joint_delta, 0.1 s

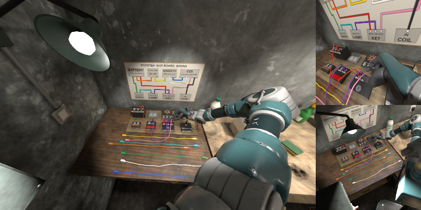R joints -29 93 -22 89 71 19 75, 458 -486 114, 43 55 -71, 81 -59 3, 4, tips 18 33 124, 16 60 125, 7 44 65, -10 42 57, -22 42 51. Torso joints 838. Base. Camera 117 -60 717, 58 -47 -66, -63 -77 0

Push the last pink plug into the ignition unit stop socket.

R456494589520304471647499t497500500i500500500m500500506r500499505l500498504 B500500500
